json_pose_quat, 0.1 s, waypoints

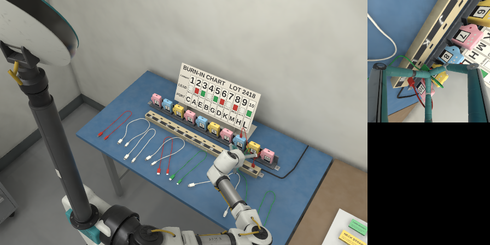R 760 -183 837, 71 3 -71, 70 8 71, 0, tips 0 -2 165, 7 3 168, -7 3 168. Base. Camera -230 -603 2300, 51 41 -75, 58 -81 -4
{"arm": {"position": [0.760, -0.183, 0.837], "rotation": [0.273, 0.621, 0.683, 0.270], "gripper": 0.000, "thumb": [0.000, -0.002, 0.165], "index": [0.007, 0.003, 0.168], "middle": [-0.007, 0.003, 0.168]}, "base": [0.000, 0.000, 0.000]}

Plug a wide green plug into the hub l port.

{"arm": {"position": [0.760, -0.183, 0.833], "rotation": [0.270, 0.615, 0.695, 0.257], "gripper": 0.001, "thumb": [0.000, 0.002, 0.163], "index": [-0.003, -0.002, 0.162], "middle": [0.003, -0.002, 0.162]}, "base": [-0.001, 0.000, 0.000]}
